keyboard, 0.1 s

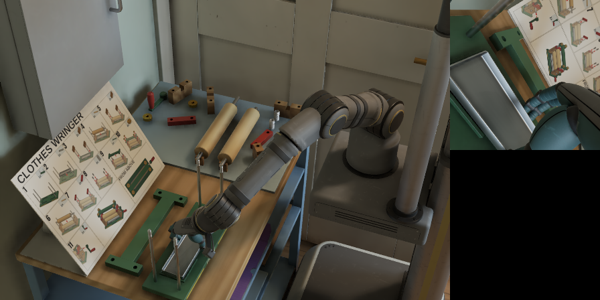R -97 1219 1074, 10 97 22, -92 1 39, 52, tips 13 7 105, 17 71 105, 3 72 105. Base. Camera 1249, -1 65 76, 100 1 0

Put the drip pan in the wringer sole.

> r4 w1 thumb 0 -3 0 index 0 2 0 middle 0 1 0
